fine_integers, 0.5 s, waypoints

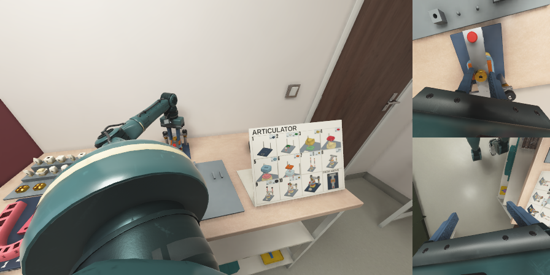R 389 -148 372, 0 0 -100, 0 100 0, 110. L 242 706 112, 0 0 -100, -72 70 -1, 34. Base. Head 60 32. Camera 74 77 512, 42 73 -53, 86 -50 0
38938,-14779,37245,-5,31415,3,11000,24247,70574,11159,-12253,28917,-83,3360,0,0,0,10442,5636

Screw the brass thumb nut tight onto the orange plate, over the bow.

38938,-14793,37200,-5,31417,3,11000,24266,70592,11263,-25202,18708,-73,3360,-20,8,0,10416,5641
